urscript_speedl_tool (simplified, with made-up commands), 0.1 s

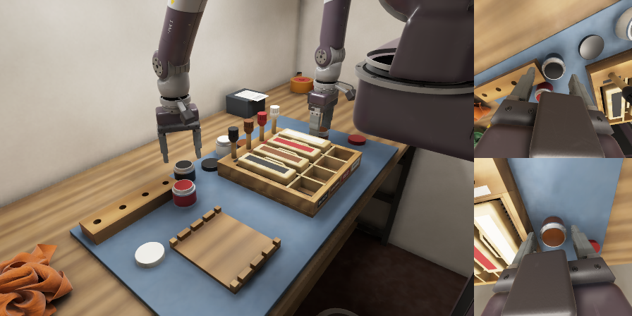R 250 411 880, 0 100 0, 64 0 77, 70. L -145 380 680, 0 100 -1, 97 0 26, 70. Base. Camera 1276, -1 50 87, 100 2 0

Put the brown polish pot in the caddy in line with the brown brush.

right: speedl(in_tool([-0.001, -0.001, 0.005, 0.00, 0.00, 0.00]), a=5)
right: rq_move(64)
left: speedl(in_tool([0.000, 0.000, 0.000, 0.00, 0.00, 0.00]), a=5)
left: rq_move(66)
set_base([0.000, 0.000, 0.00])
